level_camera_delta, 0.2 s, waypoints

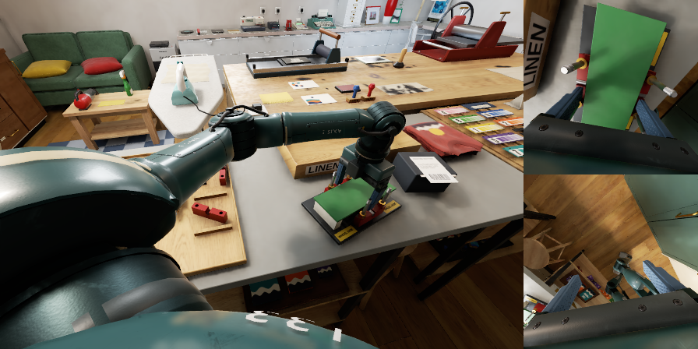R 463 236 -105, -1 100 -1, -16 -1 -99, 110. L 244 424 400, 0 100 0, 50 0 -87, 95. Base. Head 41 42. Camera 1329, 0 67 74, 100 0 0

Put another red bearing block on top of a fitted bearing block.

R500500500 L500481499500500501500
